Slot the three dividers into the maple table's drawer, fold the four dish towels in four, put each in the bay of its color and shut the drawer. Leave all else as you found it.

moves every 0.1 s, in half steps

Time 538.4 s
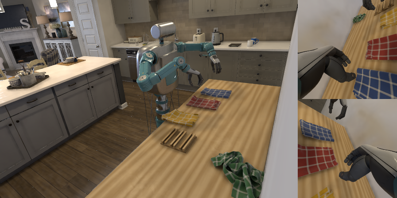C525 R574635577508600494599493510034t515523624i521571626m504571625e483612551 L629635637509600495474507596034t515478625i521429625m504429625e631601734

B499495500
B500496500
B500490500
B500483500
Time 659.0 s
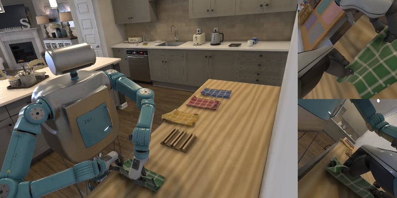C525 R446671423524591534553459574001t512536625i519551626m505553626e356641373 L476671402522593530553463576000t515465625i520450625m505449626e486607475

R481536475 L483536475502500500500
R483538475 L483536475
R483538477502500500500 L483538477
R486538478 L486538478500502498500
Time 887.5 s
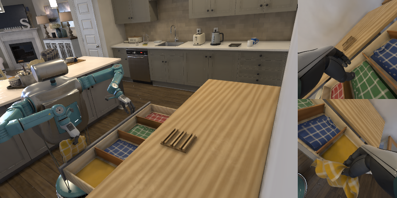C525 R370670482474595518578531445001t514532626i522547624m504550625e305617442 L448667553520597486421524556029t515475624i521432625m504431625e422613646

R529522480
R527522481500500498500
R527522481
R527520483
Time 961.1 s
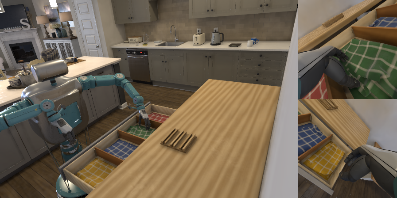C525 R372655466487599509581515443035t515522624i521572625m504572625e293609441 L467713571482596479434504575079t516500625i521406626m504406625e420635649

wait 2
L500500500
L500504500
L500506500
L500506500
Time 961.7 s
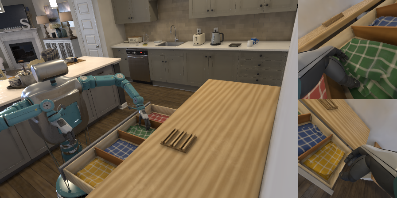C525 R372655466487599509581515443035t515522624i521572625m504572625e293609441 L467714571482596479434504575079t516500625i521406626m504406625e420635649

L500506502
L498506502
L498508500
L500508500
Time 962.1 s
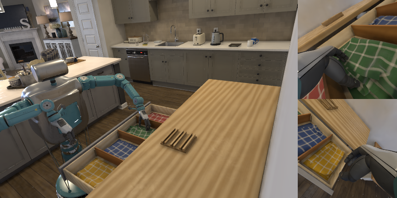C525 R372655466487599509581515443035t515522624i521572625m504572625e293609441 L467715571482596479434504575079t516500625i521406626m504406625e420636649

L500506500
L500506500
L498508500
L498510500
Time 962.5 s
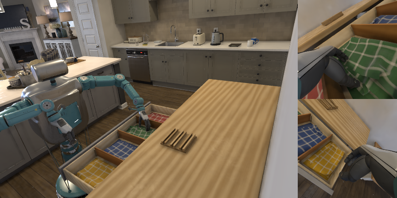C525 R372655466487599509581515443035t515522624i521572625m504572625e293609441 L467716571483596479434505575079t516500625i521406626m505406625e420637648

L500500500
Lt499500500m499499501
hold
hold
hold
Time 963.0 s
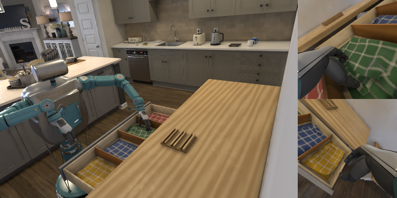C525 R372655466487599509581515443035t515522624i521572625m504572625e293609441 L467716571483596479434504575079t515500625i521406626m504406626e420637648

Lm499499500
L500502500498500502500t500506500i500494500m499492500
L498502500496498503500t500509500i500492500m499487500
L500504500497496505500i500493499m500487499
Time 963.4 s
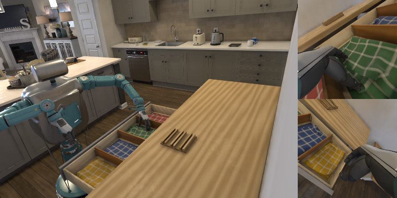C525 R372655466487599509581515443035t515522624i521572625m504572625e293609441 L467716571482596477433505574094t515508624i521399626m503398626e420637649

L500504500495496505500m500491499
L500504500495496505500i500499500m500495499
L500502500495496505500
L500502500495496505500t501501500m500499500
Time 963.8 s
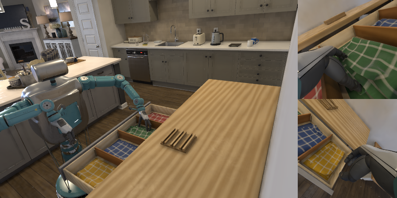C525 R372655466487599509581515443035t515522624i521572625m504572625e293609441 L467716571479594473431505572096t515509624i521397625m504392625e420638649

L500504500495496505500m500501500
L500504500495496505500m500502500
Lm500503500
Lm500503501
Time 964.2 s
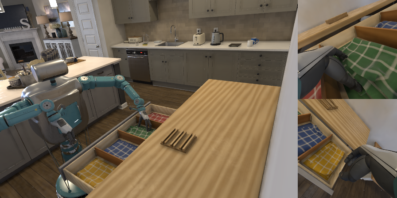C525 R372655466487599509581515443035t515522624i521572625m504572625e293609441 L467716571477593470429505570096t515510624i521397625m504394625e419639649

Lt500498501i500499500m500499500
Lt500493502i500502501m499500500
L498502498500498500500t500494502
L496504499496494503500t500499500i500498499m500499500
L494504499495490505500t500507497i500493497m500498499
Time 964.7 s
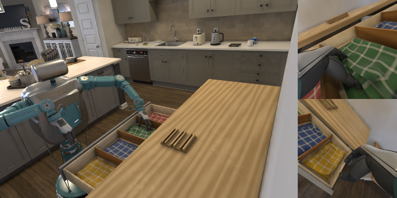C525 R372655466487599509581515443035t515522624i521572625m504572625e293609441 L467716571477592469428505570095t516506625i521399626m504393624e419639650

L492506501495490505500t500510496i500492497m500497499
L494506499496492503500t499510496
L496504499t499508497
hold
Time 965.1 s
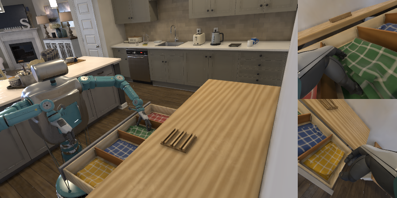C525 R372655466487599509581515443035t515522624i521572625m504572625e293609441 L466717571477591465424506565096t515515621i521391623m505390623e419639651

L498502500t500503499
hold
Lm499500500
hold
Lt501500500
L500502500498500502500t500505497i500495497m499495497
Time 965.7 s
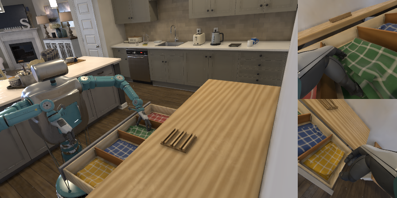C525 R372655466487599509581515443035t515522624i521572625m504572625e293609441 L465717571477591465424506565096t515518620i521391623m504389623e418639651

L496506501498498502500t500510494i500491494m499490493
L494506501498496502500t498510494m499490493
L494504501496496503500t497508494m499492494
L496504501497498505500t500501498m500497498
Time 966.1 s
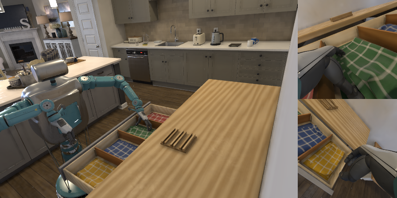C525 R372655466487599509581515443035t515522624i521572625m504572625e293609441 L464718571476589462422505563096t513529614i521382617m503378615e418640651

L494506501497498505500t502497501i500502501m501500500
L496506499t502492504i500505502m501504502
Lt501490505i500508503m500505502
L498504500t500489505i500507503m500506503
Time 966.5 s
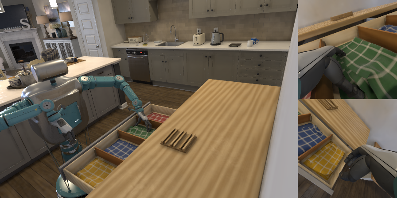C525 R372655466488599509581515443035t515522624i521572625m504572625e293609441 L464718571475588461422505562096t516524616i521387619m504380616e418641652

hold
hold
hold
Lt498499501i500499500
